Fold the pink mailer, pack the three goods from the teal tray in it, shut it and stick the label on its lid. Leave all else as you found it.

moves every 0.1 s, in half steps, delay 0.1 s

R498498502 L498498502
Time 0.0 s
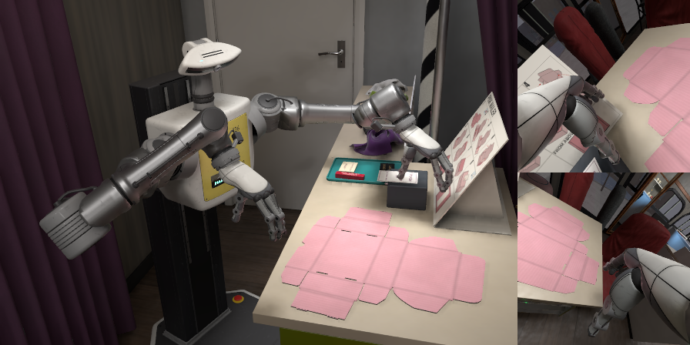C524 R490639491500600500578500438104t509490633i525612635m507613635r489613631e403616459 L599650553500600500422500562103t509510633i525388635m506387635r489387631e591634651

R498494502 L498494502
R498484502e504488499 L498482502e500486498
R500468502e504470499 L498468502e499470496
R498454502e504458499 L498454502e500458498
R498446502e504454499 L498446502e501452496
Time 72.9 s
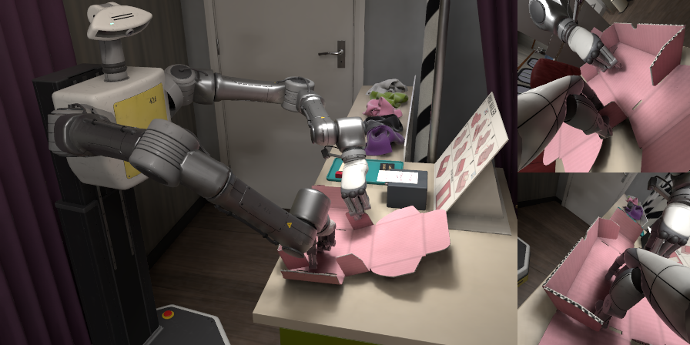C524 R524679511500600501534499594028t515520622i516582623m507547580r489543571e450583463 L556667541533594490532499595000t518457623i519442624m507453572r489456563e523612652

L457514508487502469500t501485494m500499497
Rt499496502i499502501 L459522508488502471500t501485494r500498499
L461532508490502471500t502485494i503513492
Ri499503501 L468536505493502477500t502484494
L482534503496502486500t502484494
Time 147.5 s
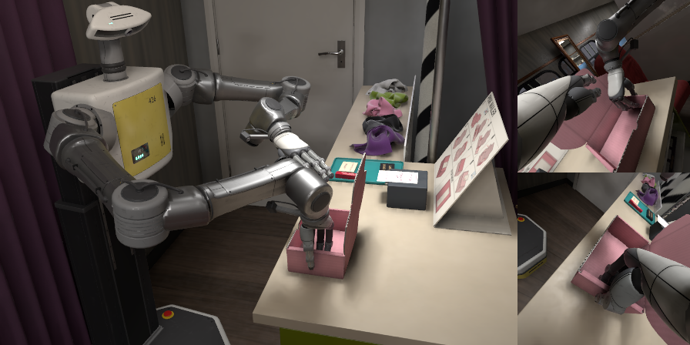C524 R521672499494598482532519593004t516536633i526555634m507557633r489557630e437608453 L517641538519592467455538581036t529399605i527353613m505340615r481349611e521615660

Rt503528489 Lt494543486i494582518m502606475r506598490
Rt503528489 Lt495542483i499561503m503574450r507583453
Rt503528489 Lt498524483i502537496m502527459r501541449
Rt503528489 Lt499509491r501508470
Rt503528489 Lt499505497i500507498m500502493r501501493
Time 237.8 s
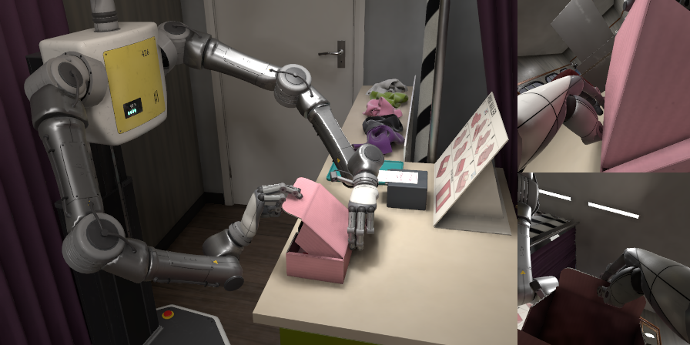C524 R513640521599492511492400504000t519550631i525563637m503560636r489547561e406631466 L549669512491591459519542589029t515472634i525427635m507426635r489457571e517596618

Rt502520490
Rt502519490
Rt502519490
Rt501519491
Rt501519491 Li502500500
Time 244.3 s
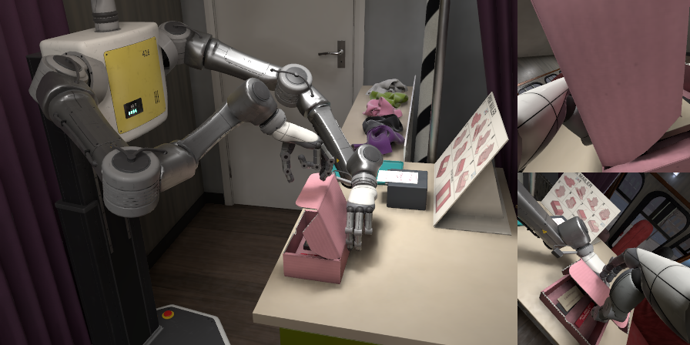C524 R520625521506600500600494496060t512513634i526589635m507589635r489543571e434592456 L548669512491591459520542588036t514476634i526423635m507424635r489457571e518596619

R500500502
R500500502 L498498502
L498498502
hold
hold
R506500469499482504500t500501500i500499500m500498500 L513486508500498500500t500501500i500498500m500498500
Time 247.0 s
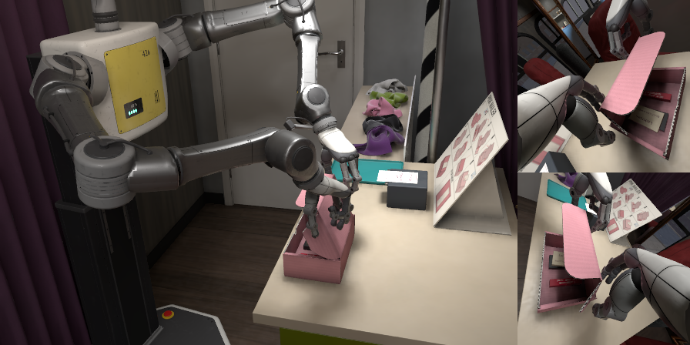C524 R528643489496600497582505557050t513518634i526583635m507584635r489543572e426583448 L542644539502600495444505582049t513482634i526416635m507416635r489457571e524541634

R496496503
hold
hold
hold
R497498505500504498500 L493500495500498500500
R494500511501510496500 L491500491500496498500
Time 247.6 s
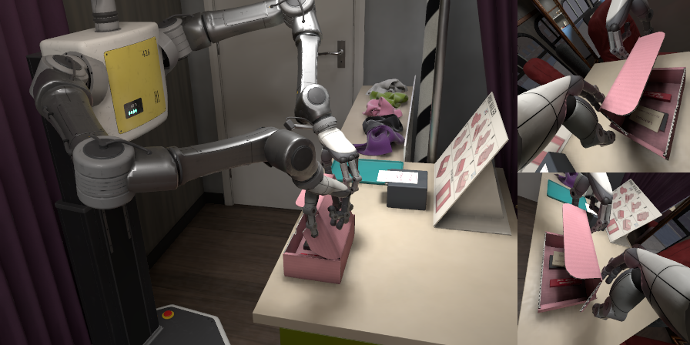C524 R527643489496600497582505556050t513518634i526583635m507584635r489543572e426583448 L542644539502600495444505582049t513482634i526416635m507416635r489457571e524541634

R492502511503518495500 L491500493500496498500
R491502509505524493500 L493498497498496500500
R491502509507528491500 L496498499498496500500
R492502511507530491500 L496500501
R494500515505528493500 L496500499500494498500
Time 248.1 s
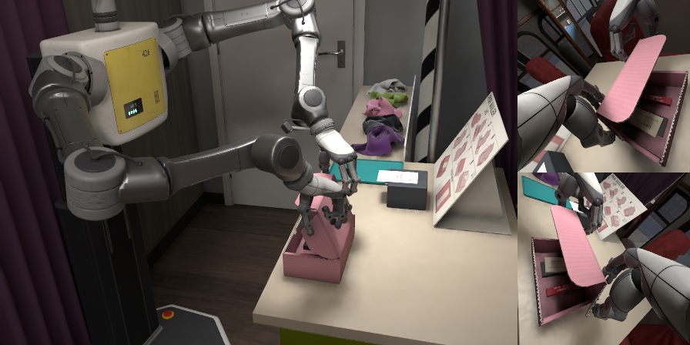C524 R526643492502600501592498539050t513518634i526583635m507584635r489543572e422588446 L540644537503600495441506580050t513482634i526416635m507416635r489457571e524542633

R497500519503524493500 L493500497498492498500
R499502518501518494500 L493500493498492498500
R499502518501512496500 L493500493498494498500
R496502515503504495500t500503500 L492502497496498499500
R491506509505500491500t501504501 L488504502491500495500t501497499
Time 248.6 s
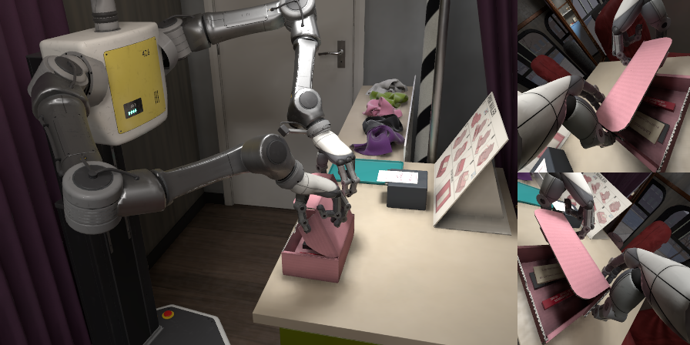C524 R526644495507600503597493523052t513515634i526583635m507584635r489543572e419595448 L539644536504600493436508577051t513484634i526416635m507416635r489457571e524544631

R483510507506498485500 L483508509485502492500
R477514505509498478500t501504500 L477514511480502489500t501496499
R473520506513496476500 L476520514476504487500
R473526506514492474500t501503500 L475524512472506486500
R473530506514490472500 L476528514470510486500t500497500
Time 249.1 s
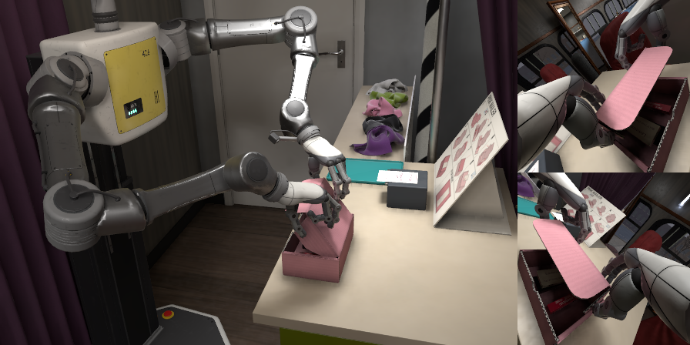C524 R522647497523597511594475524049t513519634i526583635m507584635r489543572e408604447 L535647537513597478440525576050t513482633i526416635m507416635r489457571e526558642

R475530506514490472500 L478530513470512488500
R484520502509492480500 L485522510481508493500
L495510505492504497500t500498501
R498502500t500500499
hold
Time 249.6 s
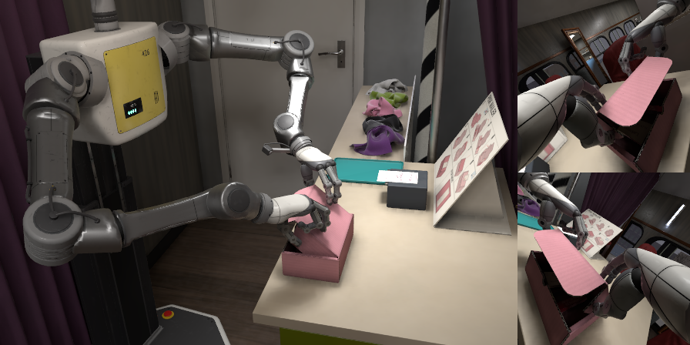C524 R518652498537591520587459528048t513519635i526583635m507584635r489543572e396612448 L532652539517591462447541574049t513481634i526416635m507416635r489457571e523577654

R498498500t500499499i500501500m500501500 L498500502t500499500
R497492492497494505500t499495500i500505500m500504500 L502498512504506501500
R494482485494490511500t499493500i500505500m500505500 L505494521508512503500
R493466481494490511500 L508492527511514504500e503458510
R492452485495492509500t500498500 L506494527511514504500t500501500i500501500e503458508
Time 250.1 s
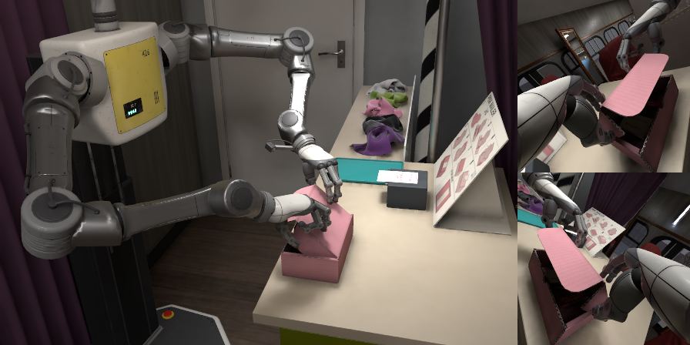C524 R518650496531593520587464533058t513514634i526588635m507588635r489543572e398606445 L533652541514592464451538579049t513481634i526415635m507416635r489457571e523575656

R493436493497496507500 L503496518e501474508
R493430509497502507500e516444484 L499496508504504501500i499502500e500494502
R492448544496516513500 Le500502500
R491476574493530521500 L498498502
R491496592489538524500
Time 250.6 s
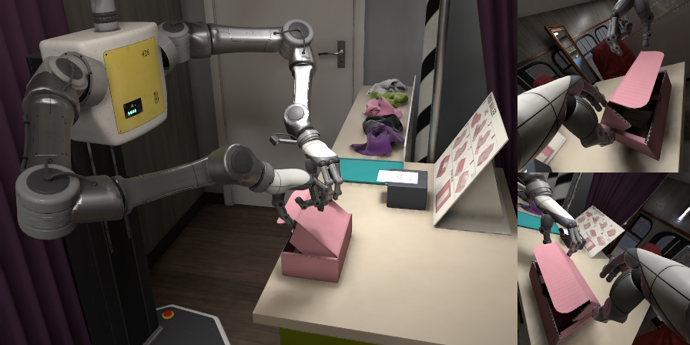C524 R516637499524596515592473529060t512513634i526588635m507589635r489543572e402593441 L533651544510594468455533583049t513482634i525416635m507416635r489457571e523570658

R494498596489538524500
R492500596489538524500
R493504592489538522500 Li501501500
R501516564490528518500
R511528533496514511500 L498498500
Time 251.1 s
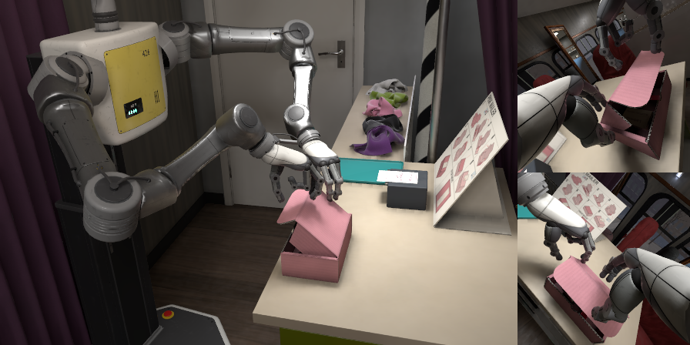C524 R514638521507600502600493498060t512513634i526588635m507589635r489543572e423604454 L534651545510594468455533583049t513482634i526416635m507416635r489457571e523570658

R513534508
R512530498
R508518497
hold
Li499501501
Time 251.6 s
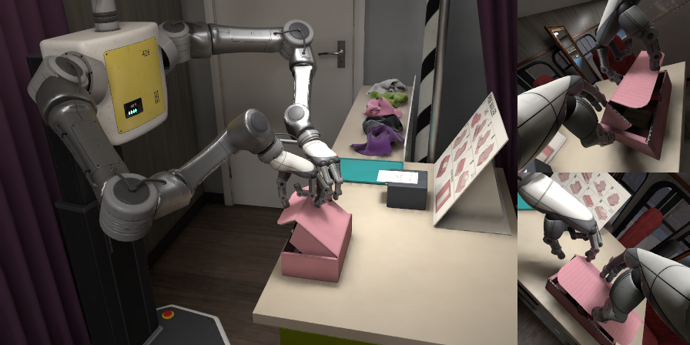C524 R517644523503600500600497494060t512512634i526589635m507589635r489543572e429608460 L534651544510594468455533583049t513482634i526416635m507416635r489457571e523570658

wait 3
Li500501499
L498500498
Rt500501500
Rt500501501 Li501500500
Rt500502501i500500501
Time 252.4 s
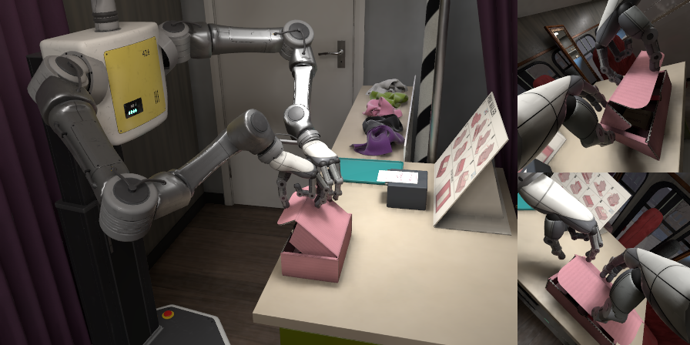C524 R517644523503600500600497494060t512512634i526589635m507589635r489543572e429608460 L534652544510594468455533583049t513482634i525417635m507416635r489457571e523570658

hold
hold
L512484502t500498500m500502500
L531474504500504500500t501495500m500505500
Ri500500499 L558474494504516497500t501495500
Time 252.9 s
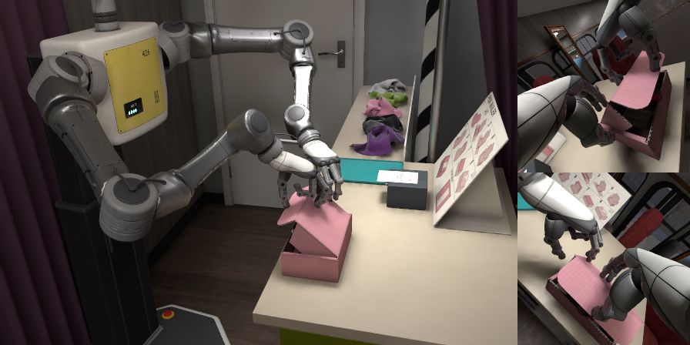C524 R517644523503600500600497494060t512513635i526589636m507589635r489543572e429608460 L534651544510594468455533583048t513482634i526417635m507417635r489457571e523569658

Rt500501499 L580484480507530495500t501495500m500505500
Ri500499499 L590492469509540495500t500494499i499505500
L583500462507542495500t500499500i499502500m500501500
L553522448497542496500i500504500m500501500
L521544436488540498500t500498500m500502500
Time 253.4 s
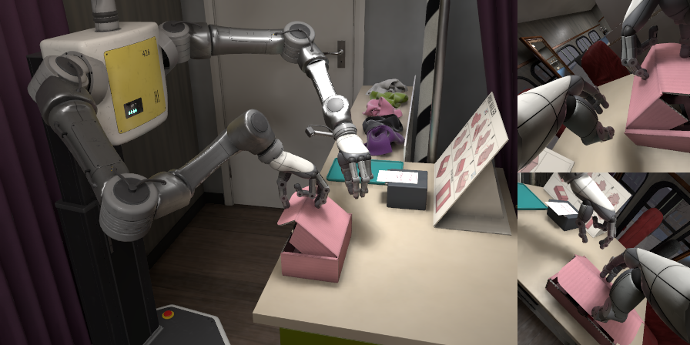C524 R517645523503600500600497494060t512513634i526589635m507589635r489543572e429608460 L554648539505596471480529593036t515474634i525420635m507423635r489457571e524572652

Ri500499501 L500560431482538499500t501490498i500505499m500505499r500499498
L492560432482534499500t500501500i500502500m500499500r500500501
L483556438486526498500r500500501
L477546443492518499500
L472538449496510499500
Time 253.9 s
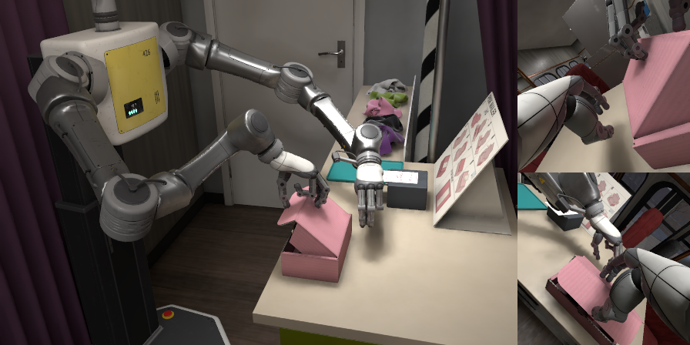C524 R517644523503600500600497494059t513513634i526589636m507589635r489543572e429608460 L556661521495591459511541591033t515473634i526424635m507424635r489457571e518600632

L469534456500506498500
Rt500500501 L470524472500504498500
L472512488
Rt500499500i500499499 L476504502
L481498507
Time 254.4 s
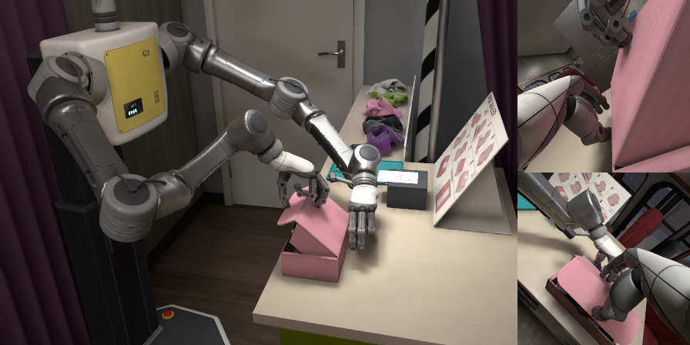C524 R517644523503600500600497494059t512514634i526589636m507589635r489543572e429608460 L549669512492590458517543589036t514475634i526423635m507423635r489457572e513606621

L487496506
hold
Ri499499500
hold
hold
hold
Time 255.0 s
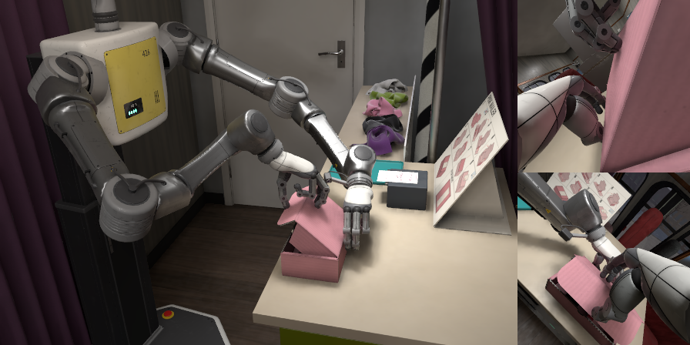C524 R517644523503600500600497494060t512513634i525589635m507589635r489543572e429608460 L546669512493590458517543589036t514475634i526423635m507423635r489457572e514606624

Ri500500501 L496498503
hold
hold
Ri501499500
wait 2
R502510498499498496500 L494496503
R505522495499498490500e488510498 L493496505
R509528493498498488500t500501500e486516500
R511528492498498488500
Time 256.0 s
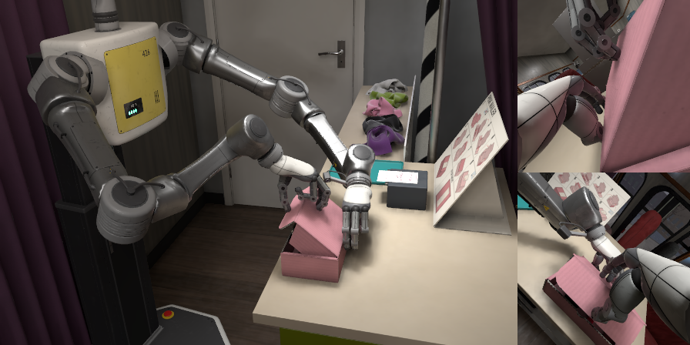C524 R518647522507600500600493495061t512511634i526589636m507589635r489543572e428609460 L546669513493590458517543589036t514475634i526423635m507423635r489457572e514606625

R515526494498500488500
R513524494500500484500t500503500
R504524497499500480500
R492524499499500478500
R488524502500500484500t501504500i500500499
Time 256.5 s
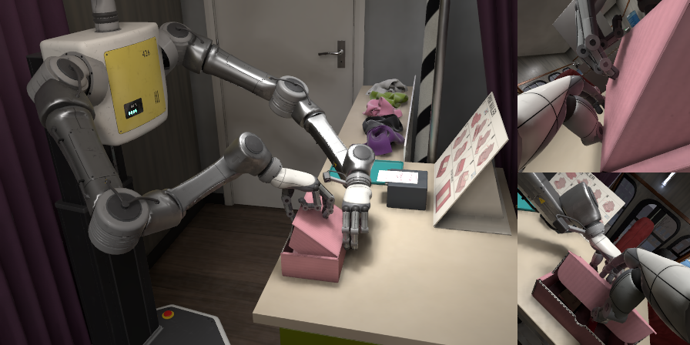C524 R521653521521598499598479495061t512511634i526588636m507589635r489543572e423616461 L546669513492590458517543589036t514475634i526423635m507423635r489457572e514606625

R490524503
R496518503
Ri499499500
Rt501505500
Ri499498501m500498500
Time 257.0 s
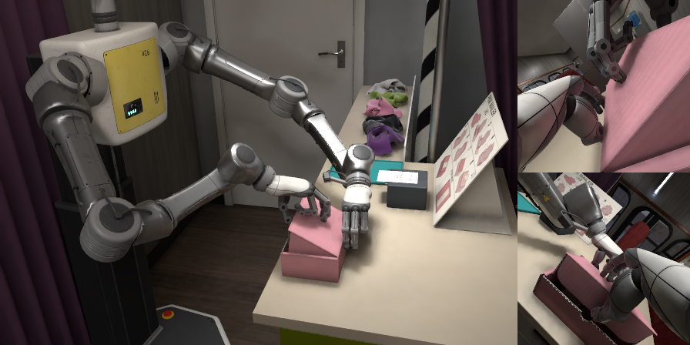C524 R520656522526596499596474495062t512511634i525590634m507590635r489543572e417621463 L546669513492590458517543589036t514475634i526423635m507423635r489457572e514606625

Ri500498501
R498508500499498510500
R498510500499498520500i500497500r500500499
R500508500500498526500t500508500i500496500m500497500r500500497
R500510500500498526500t500508500
R496510501500498526500t500508500r500500497
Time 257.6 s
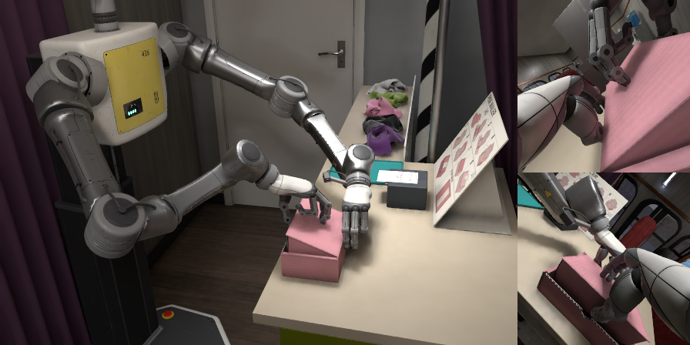C524 R519657522517599499598483496062t512512634i525589635m507589635r489543571e421618462 L546669513492590458517543589036t514475634i526423635m507423635r489457572e514606625

R494512503500498526500t500508499r500500497
R492512503500500528500t501508499r500500497e537468503
R490514503500500528500t501513499i500493500m500494500r500500497
R490514503500498526500t501515499i500491500m500492499r500501497
R492512503499498522500t500507500i500495500r500501497
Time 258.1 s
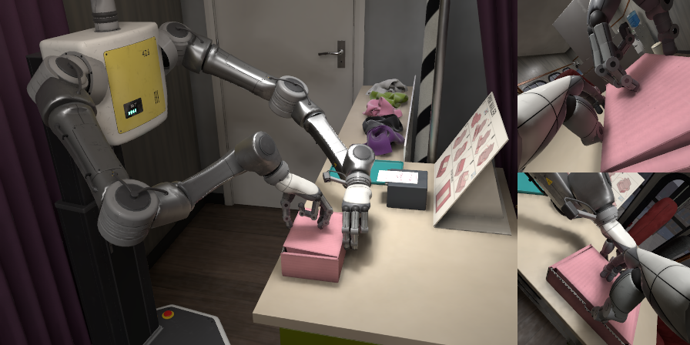C524 R518659522497600500600503497055t513517634i525589635m507588635r489543566e428611462 L546669513492590458517543589036t514475634i526423635m507423635r489457572e514606625

R494506503500500514500t499491501i500503501m500504501r500499506
Ri500504500m500505501r500499506
Ri501504500r500500506
Ri501504500
R498504502t501504500i501499501m500499501 L500496502t500498500i500502500m500501500
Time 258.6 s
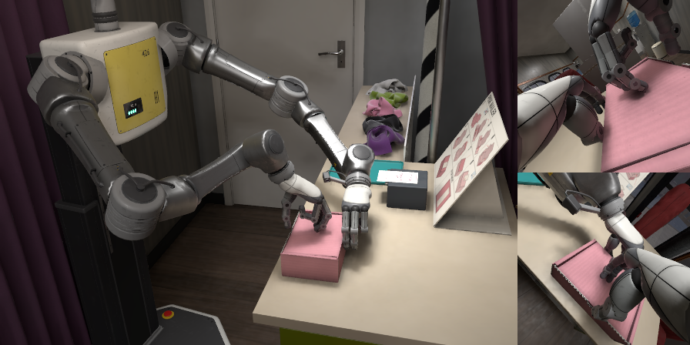C524 R517660522487599501599513497058t512514634i525587635m507588635r489543570e431609463 L545669513493590458517543589036t514475634i526423635m507423635r489457572e514606625

R496490503500500500500t501508500i501495501m500495501r500500501 L511476508500498500500t501495500i500505500m500505500
R494472499500496498500t502510500i501492500m500492500 L525452519500496498500t501495500i500505500
R493456481499488494500t502510500i500489500m500490500 L525434535498496484500t501496500m500505500
R492448461501478490500t501504500i500494500m500495500 L515428550497498468500t501490498i499505499m500504499r500500499
R493446438502468488500t501503500i500495500m500495500 L505426560495500454500t500499500i500501500m500501500r500500499
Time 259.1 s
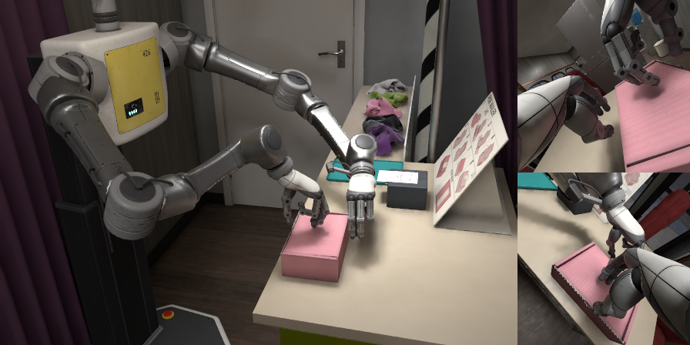C524 R516655521489599500599511501040t514523634i526579636m507580635r489543571e430607460 L550661516497590457517542589025t515470634i526429635m507428635r489457572e517601631

R495446426502460488500t500502499m500498499 L501428564494502446500r500501500
R501454421503456490500t501509498i499494499m500495499r500500498 L496442567500502443500r500500501
R507462426503452492500t500501500i500499500m500498500r499500500 L490456570506500445500
R517478439501448496500t500503500i500497500m500498500r500500499 L488462572508500444500
R523492450502446498500t499497501i500502500m500500501r500500501 L488464572510502444500
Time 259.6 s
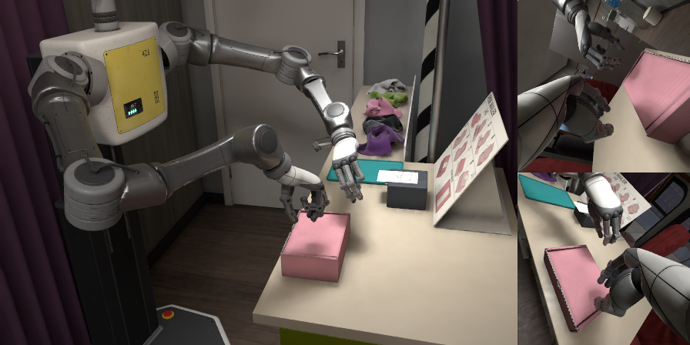C524 R516644503499600499593501536026t515531633i525572635m507573635r489543570e419592446 L552645533539581457534530589023t515469634i526430635m507429635r489457572e520587656

R528498455502446500500 L486474569516504445500
R528498457500448500500 L484482567523502448500
R526498458500448500500 L484486567525502450500
R524500458500446500500 L488488568527502450500e504388471
R524500460500444500500 L494492568533502453500e501410465
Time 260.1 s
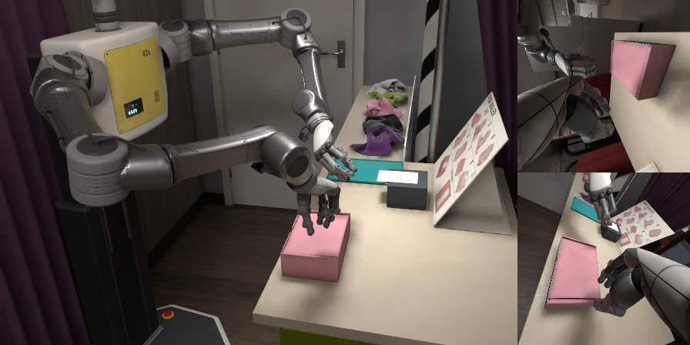C524 R523643491500600499566501575030t515528634i525574635m507573636r489543571e425581446 L550638552574558466543498590023t515469634i526430635m507429635r489457572e522558663

R523500464500448500500 L500498567538502456500e500436472
R515498480500468500500 L504502566540504458500e498466488
R503498495500488500500 L506506566542504457500e498492500
L507508562545506461500e499496496
L508512557547506465500e501502496
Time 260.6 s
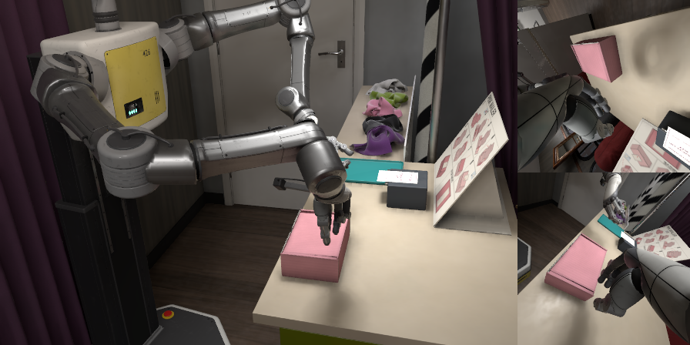C524 R529644484500600501536499593030t515528634i525574635m507573636r489543571e436581453 L551636570592533477537454581023t515469634i526430635m507429635r489457572e521544661

L513514551550508466500e503508495
L517522550550510470500e503514495
L521522547551510472500e504518497
L523524545551510476500e505518493
L528524542554512480500e505516491
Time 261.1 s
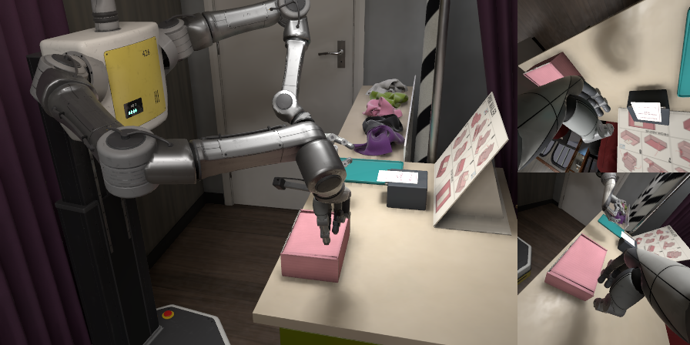C524 R528644484500600500536500593030t515528634i525574635m507573636r489543571e436581453 L555639584597514478523416549023t515469634i526430635m507429635r489457572e521546662

L532526540554514482500e504522497
L535526535554516484500e504526497
R498498500 L533524534553514486500e504530497
L521516521533508491500e504522497
hold
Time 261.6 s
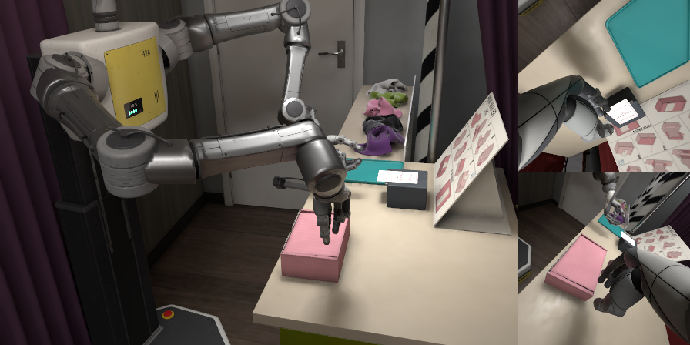C524 R528643484500600500536500593030t515528634i525574635m507573636r489543571e436581453 L564645594595510471511401502023t515469634i526430635m507429635r489457572e521551663

L498500500502500500500
L498498498
L498498498
hold
hold
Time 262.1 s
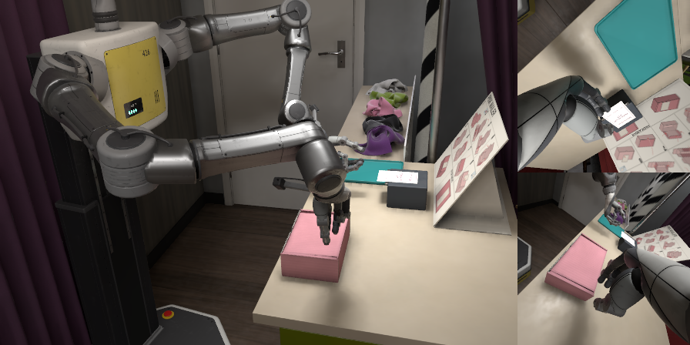C524 R528644484500600500536500593030t515528634i525574635m507573636r489543571e436581453 L565647595595511470510401497023t515469634i526430635m507429635r489457572e521552663

hold
L498498498
hold
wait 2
L504522499e501536506
L512546496e502566512
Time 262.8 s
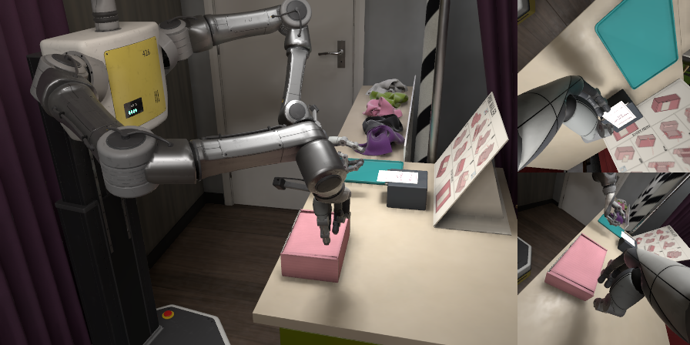C524 R528644484500600500536500593030t515528634i525574635m507573636r489543571e436581453 L565647594595511470510401497023t515469634i526430635m507429635r489457572e522552663

L516558498e499578508
L516554498
L518542497
L521526493
L521514493
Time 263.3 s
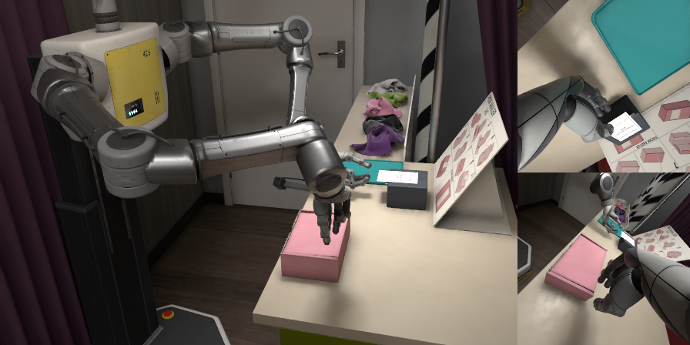C524 R528643484500600500536500593030t515528634i525574635m507573636r489543571e436582453 L570660593595511470510401497023t515469634i526430635m507429635r489457572e522566663

L523506493
L523502493
L521500493
L519498493
L519496495
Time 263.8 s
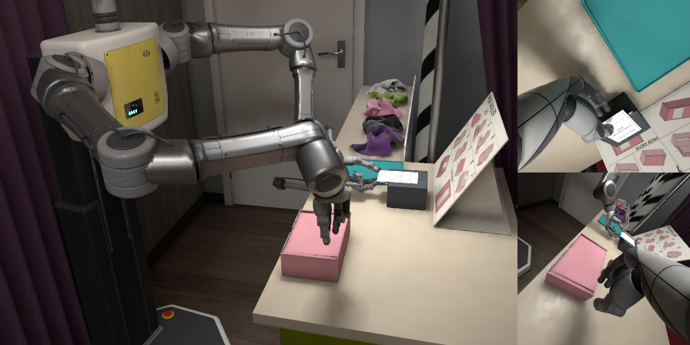C524 R528644484500600500536500593030t515528634i525574635m507573636r489543571e436582453 L577662591595511470510401497023t515469634i526430635m507429635r489457572e522568661

L512496496
hold
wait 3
Lt500498500i500502500m500501500
Lt501495500i500505500m500505500
Li500505500
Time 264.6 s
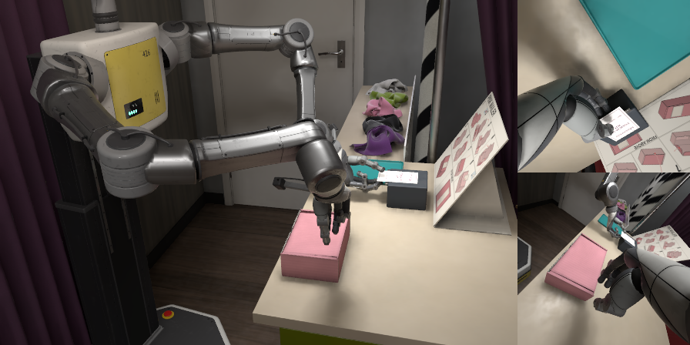C524 R528644484500600500536500593030t515528634i525574635m507573636r489543571e436582453 L579662590595511470510401497023t515469634i526430635m507429635r489457572e523568660

Lt501496500i500505500m500505500
Lt501496500i500505500m500505500
Lt501496500i500505500m500505500
Lt501496500i500506500m500505500
Lt501496500i500506500m500505500
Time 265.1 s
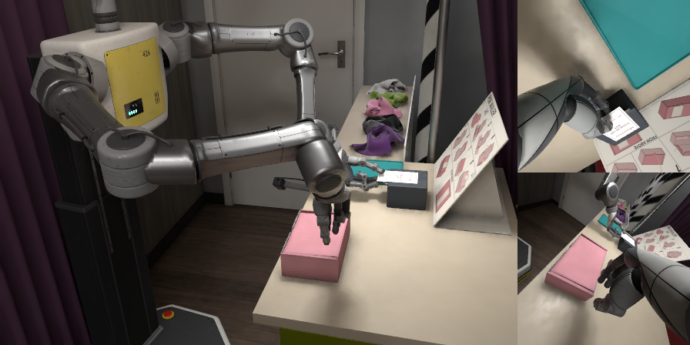C524 R528644484500600500536500593030t515528634i525574635m507573636r489543571e436582453 L579662590595511470510401497007t517462634i526438636m507438635r489457572e523568660

Lt501496500i500505500m500505500
Lt501496500m500504500
Lt500499500m500500499
Lt500495498i499504498m500501498r500500498
Lt501491497i498506498m500504498r500500497
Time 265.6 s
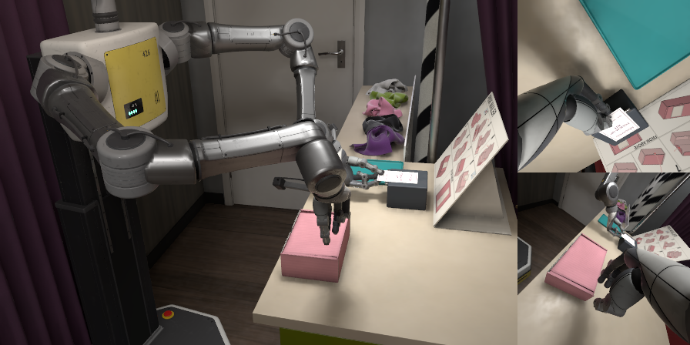C524 R528644484500600500536500593030t515528634i525574635m507573636r489543571e436582453 L579662590595511470510401497000t517458635i526444636m507443635r489457572e522568660

Lt501489496i498507497m500504498r500500497
Lt501490496r500500497
Lt501489496m499504498r500500497
Lt501489497r500500497
Lt501490497r500500497
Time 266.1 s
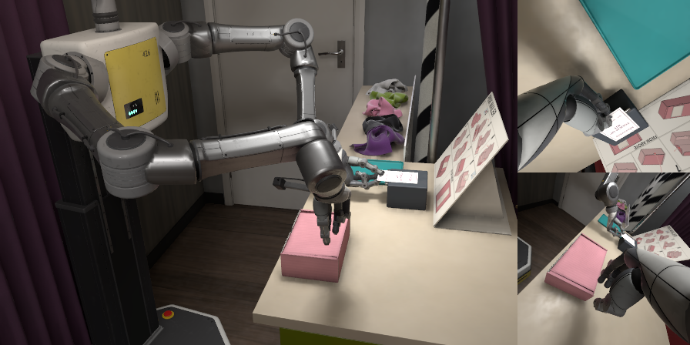C524 R528644484500600500536500593030t515528634i525574635m507573636r489543571e436582453 L579662590595511470510401497000t517457634i526445635m507444634r489456567e522568660

Lt501490497r500499497
R500498502500498500500 L494498501t501490496r500499497
R513502516500490500500 L484496504t500490496r500499497
R524506529500484500500 L471494508t500490496r500499498
R518504524498486500500 L458490514t500490497m500505498r500499498
